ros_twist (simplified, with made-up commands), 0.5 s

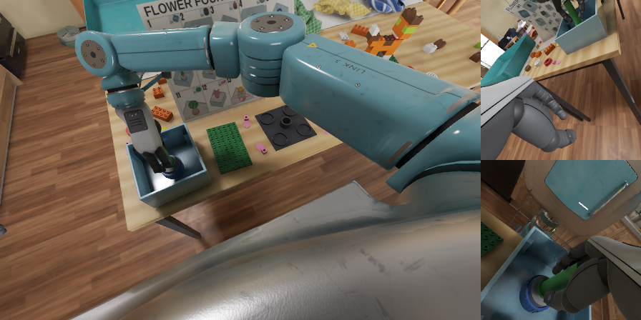R 422 54 85, 0 0 -100, -99 13 0, 29, tips 15 25 125, 24 68 125, 7 69 125. L 381 419 82, 0 0 -100, -64 77 0, 10, tips 15 -29 124, 15 -64 126, 7 -43 74. Base. Camera 147 -26 490, 42 -19 -89, -41 -91 0

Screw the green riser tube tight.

right_twist: {linear: {x: 0.000, y: 0.000, z: 0.000}, angular: {x: 0.00, y: 0.00, z: 0.04}}
right_gripper: {position: 0.018}
right_thumb: {thumb_x: 0.000, thumb_y: 0.002, thumb_z: 0.000}
right_index: {index_x: 0.000, index_y: -0.013, index_z: 0.001}
right_middle: {middle_x: 0.000, middle_y: -0.013, middle_z: -0.001}
left_twist: {linear: {x: 0.000, y: 0.000, z: 0.000}, angular: {x: 0.00, y: 0.00, z: 0.00}}
left_gripper: {position: 0.010}
left_thumb: {thumb_x: 0.000, thumb_y: 0.000, thumb_z: 0.000}
left_index: {index_x: 0.000, index_y: 0.000, index_z: 0.000}
left_middle: {middle_x: 0.000, middle_y: 0.000, middle_z: 0.000}
cmd_vel: {linear: {x: 0.000, y: 0.000}, angular: {z: 0.000}}
